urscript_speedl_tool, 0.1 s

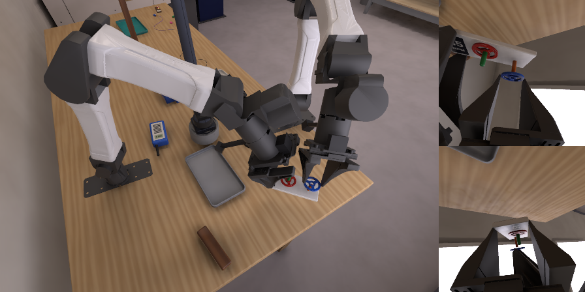R 112 468 272, 56 80 -20, 33 0 94, 53. L 200 434 241, -15 75 -64, 98 1 -22, 37. Camera 1363, -2 78 62, 100 3 0

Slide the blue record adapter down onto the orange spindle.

speedl(in_tool([0.003, -0.002, -0.001, 0.00, 0.00, 0.00]), a=5) # right
rq_move(109) # right
speedl(in_tool([0.016, 0.001, 0.021, 0.01, 0.09, -0.01]), a=5) # left
rq_move(140) # left
